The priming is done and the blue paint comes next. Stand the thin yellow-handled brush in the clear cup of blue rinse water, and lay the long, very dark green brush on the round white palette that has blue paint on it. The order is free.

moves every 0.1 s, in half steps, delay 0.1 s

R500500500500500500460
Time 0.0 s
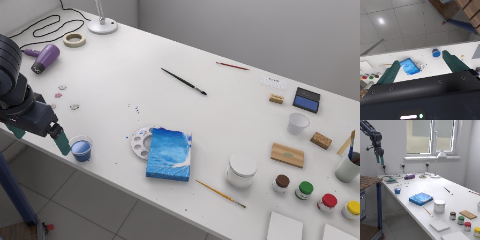C545 R440633354508599513406503534110e331511321

R508506519500496497460
R524516548502490496460
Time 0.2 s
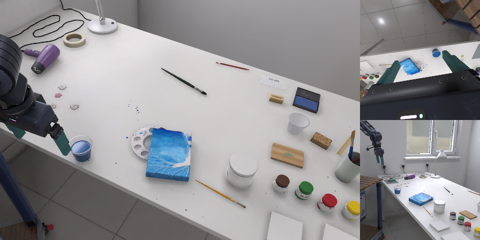C545 R440633354508599513406503534110e331511321

R539528579502484493500
R549534597502482490460
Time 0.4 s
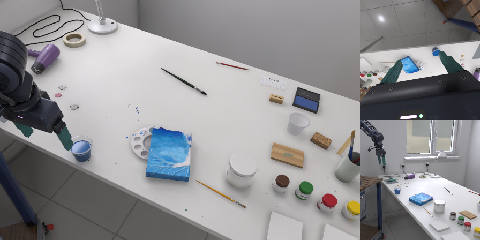C545 R443635360509599514405504531085e334510321

R554536606501480486460
R556538609501478486460
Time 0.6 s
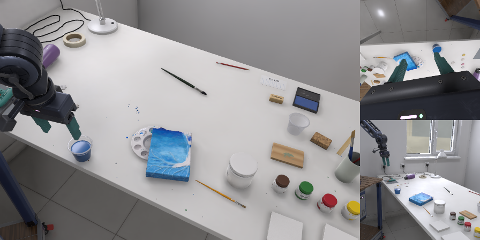C545 R447638369511598515403508525069e342509324

R556538609500478484466
R556538609500480484500
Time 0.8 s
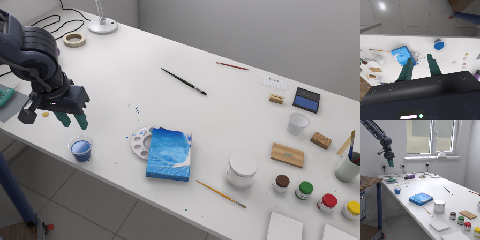C545 R453642379515598516402512518026e350509328

R556538609500480484500
R556540609497478484500
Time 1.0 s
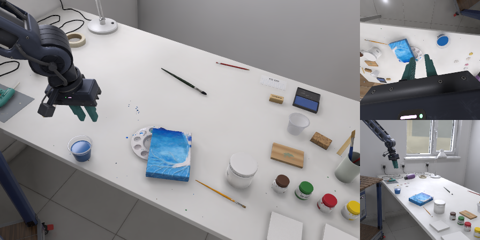C545 R458645389518597516402517512024e359510332

R556538609496478483500
R554538609494480484500
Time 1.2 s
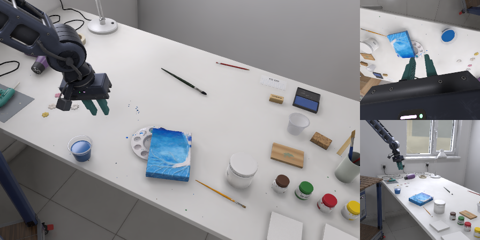C545 R463649399522596516402522504024e367511337

R555538608494480484500
R556540609492480484500
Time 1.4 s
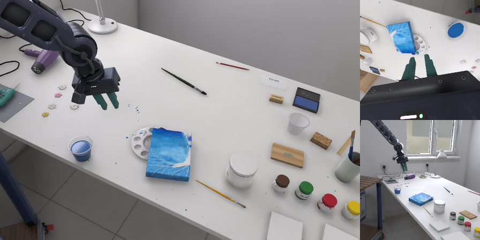C545 R468653409526595516404526497024e375513343

R555540608492480484500
R555540608489480483500
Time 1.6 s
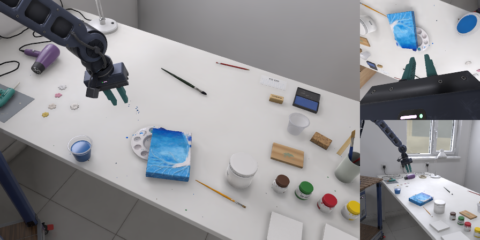C545 R473657419529594515405531490024e382515351

R557538603489482483500
R557540606487482485500
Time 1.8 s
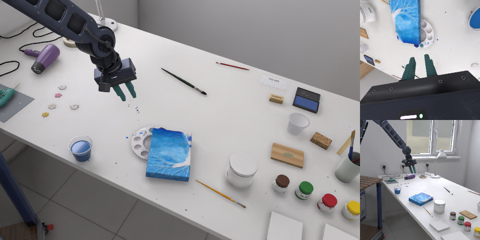C545 R479660429533593514408535483024e388519359

R555540605487482485500
R555540605484482484500
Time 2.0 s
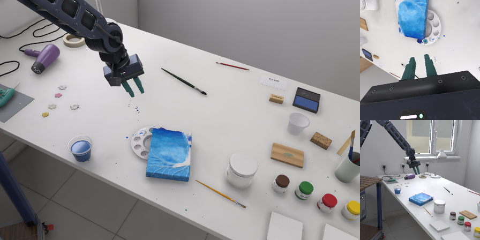C545 R484664439537592512411539476024e393523369

R555540605483482486500
R555540605483482486500
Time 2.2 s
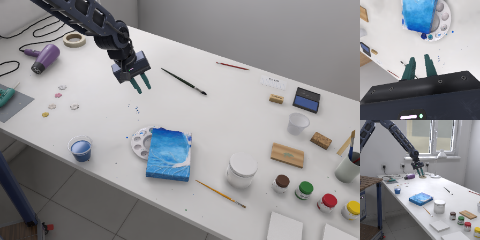C545 R489668449540591509414541469024e396528379

R555542605481482487500
R554540603479482487500e531576597
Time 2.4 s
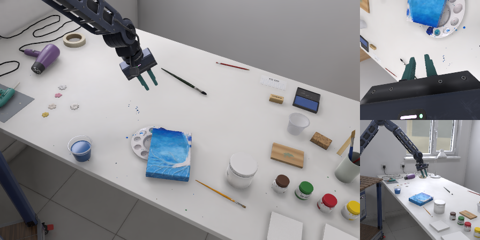C545 R494672459544590507418543462024e399535389

R556542602477484488500
R556542602478484489500
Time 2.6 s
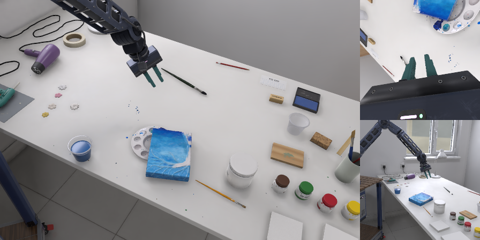C545 R499676468547588503422543454024e402542398

R552544604478484489500
R554544603477484491500
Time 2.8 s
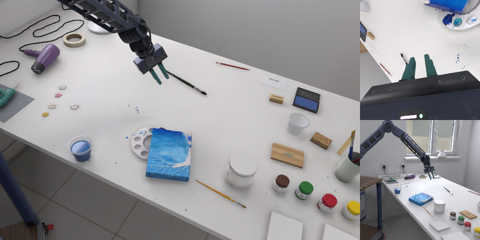C545 R504680478549587499426541447024e405550406

R551544603475484492500
R554544600474484493500
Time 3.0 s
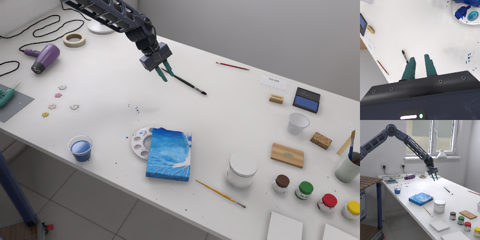C545 R509684488552585495430539440024e408559414

R553546599472486494500
R553550599473486496500
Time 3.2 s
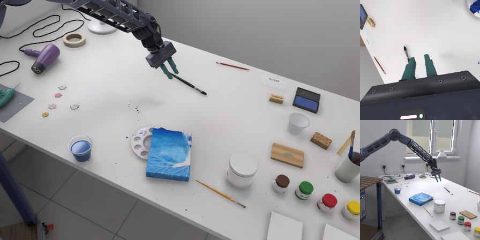C545 R514688497554584490434535434024e412570421

R550550596473486496500
R547548588475488498500
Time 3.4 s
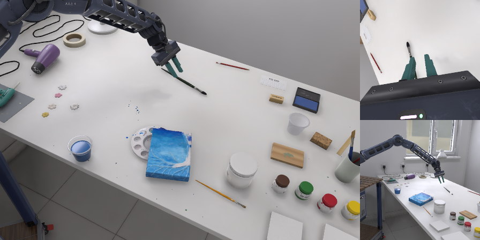C545 R519693506555582485437529428024e415583428

R541548581476488499500
R533546566479490499500
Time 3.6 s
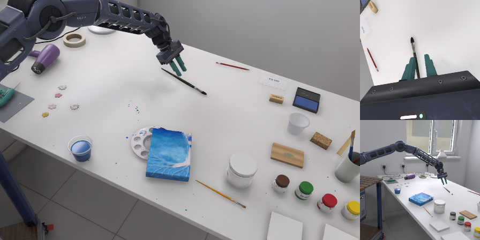C545 R523697515556580480440523424024e419598434

R528546552482492500500
R518532532487494500500
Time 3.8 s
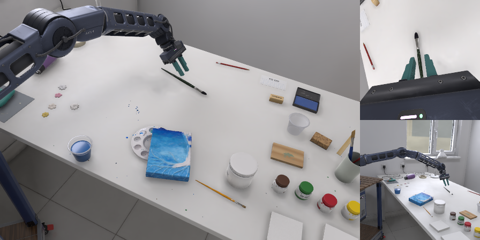C545 R526702520556579476442517420024e422614438

R509516514
hold
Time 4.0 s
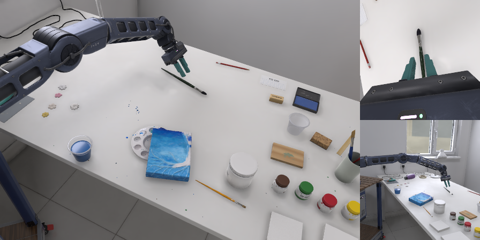C545 R528705523556578473443513419024e424628439

hold
hold
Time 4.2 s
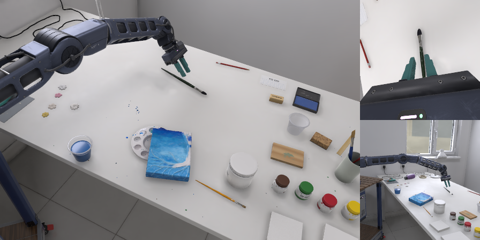C545 R528705523557578474444513418024e424630440

hold
hold
hold
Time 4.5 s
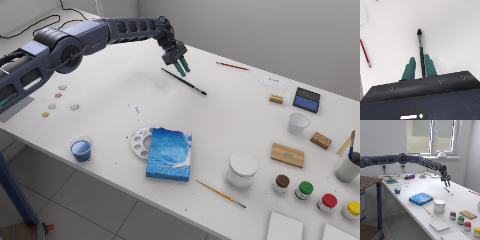C545 R528705523557578474444514419024e424629440

R502498499
hold
hold
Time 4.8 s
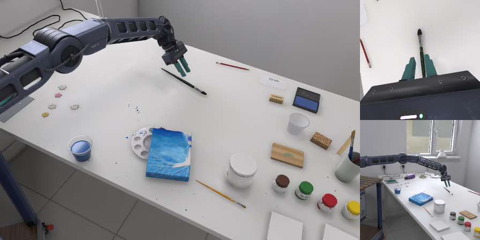C545 R528705523557578474444514419024e424629440

hold
R509520495
R519540492
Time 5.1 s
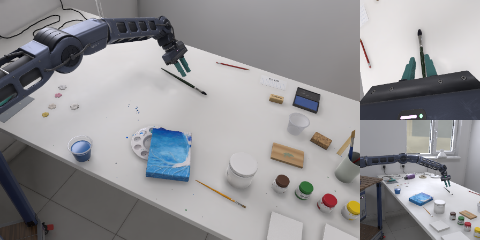C545 R528704523557578474444514419024e424629439

R524556488
R522552489
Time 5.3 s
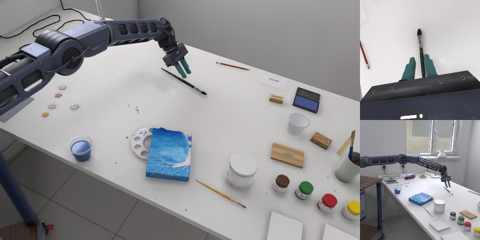C545 R530708522557578474444514419024e425632439

R516544492
R512534495
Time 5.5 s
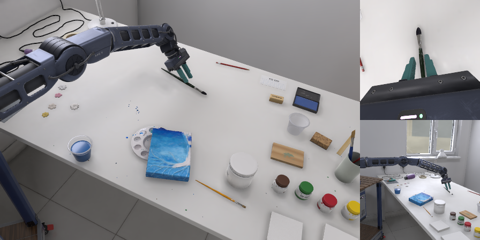C545 R532713521557578474444514419024e426638439

R506518498
hold
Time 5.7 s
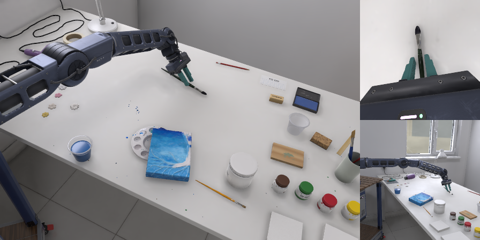C545 R533716521557578474444514419024e427641438

hold
hold
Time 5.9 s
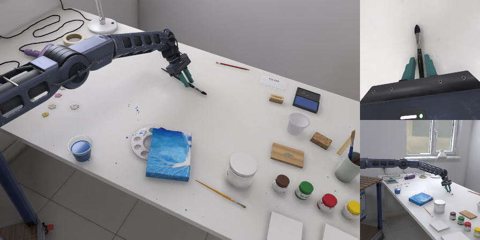C545 R533717521557578474444514419024e427643438

R500500500500500500476
R500502500
hold
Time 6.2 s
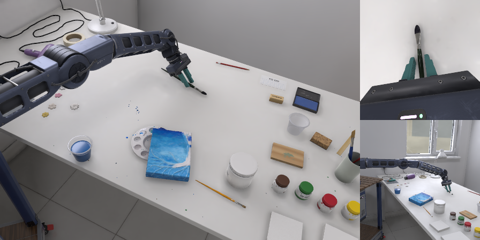C545 R533717521557578474444514419024e427643438

hold
hold
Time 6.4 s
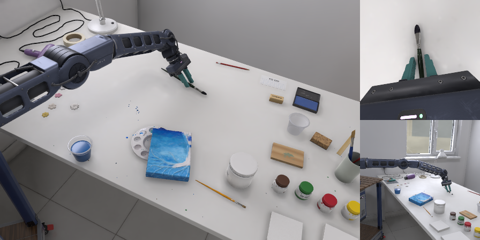C545 R533718521557578474444514419019e427643438

hold
hold
R498480494500492500500
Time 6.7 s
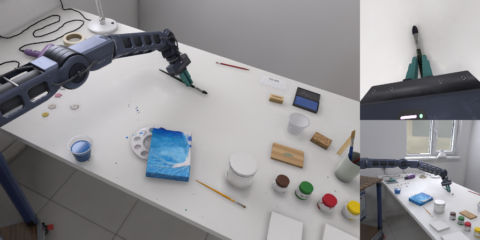C545 R533718521557578474444514419012e427643438

R494460487500482500500e494372492
R487448475498472501500
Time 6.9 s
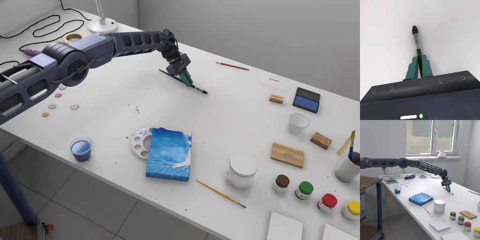C545 R533716520558578475446513417012e427640438

R478458461498466501500
R472466450498462501500
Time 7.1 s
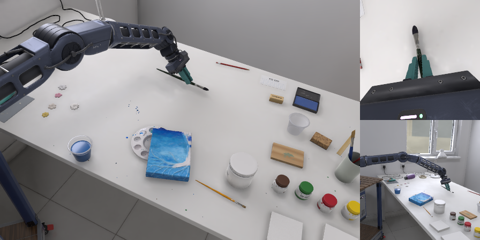C545 R532711518560578480454513412012e426625437

R470470445497460503500
R469476443497458503500
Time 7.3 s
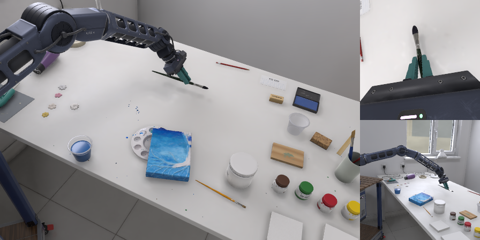C545 R530708513562578488466513407012e424608435

R469478443497458503500
R467480441497458503500
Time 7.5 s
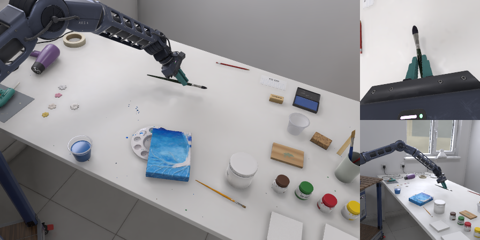C545 R527706508563578496479512403012e422596431

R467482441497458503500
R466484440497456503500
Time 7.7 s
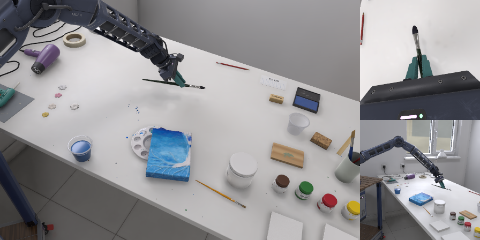C545 R524704502562578503492510401012e420586427

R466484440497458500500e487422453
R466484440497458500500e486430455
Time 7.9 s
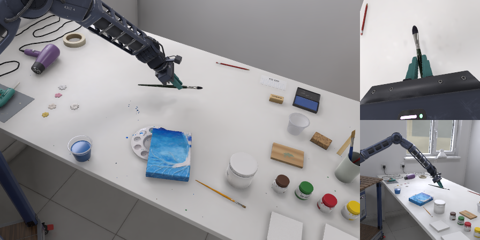C545 R521703497561579512506510401011e418578423

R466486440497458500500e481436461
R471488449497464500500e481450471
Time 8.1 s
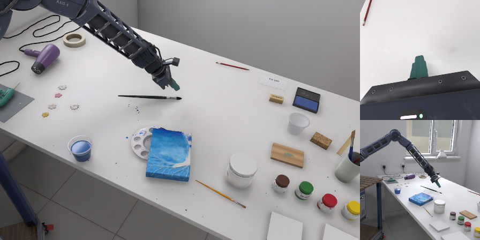C545 R517701491559578519520509402000e416571419

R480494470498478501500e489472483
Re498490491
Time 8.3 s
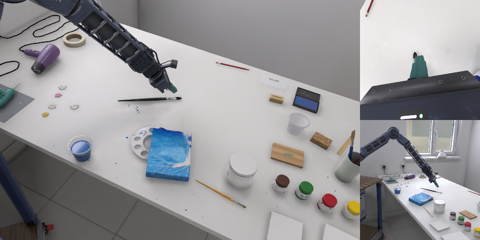C545 R515700487557578525531508405000e414566416

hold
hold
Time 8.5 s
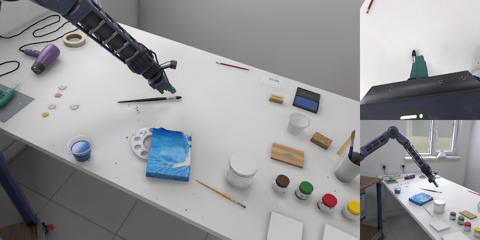C545 R514700486556579526533508406000e413564415

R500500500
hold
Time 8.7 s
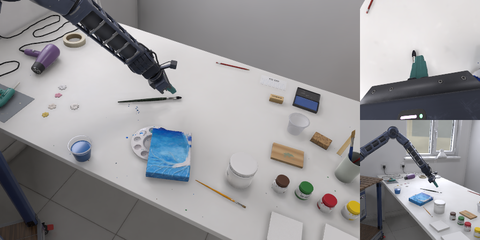C545 R514700486556579526532508406000e414564415

hold
R468500505497504500540
R435500512495510497500
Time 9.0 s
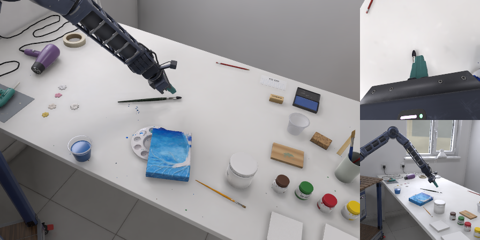C545 R514700486556579526532508406000e414564415

R400502520492514496500
R392510519492516496500
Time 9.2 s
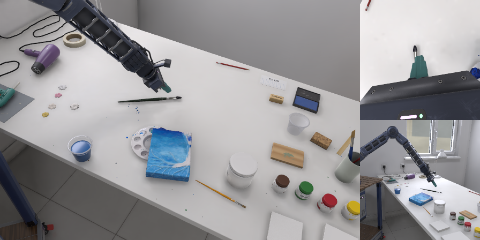C545 R507700487557579522529506405000e408564418

R405522516490516498500e428504541
R425532513492514499500e448514535
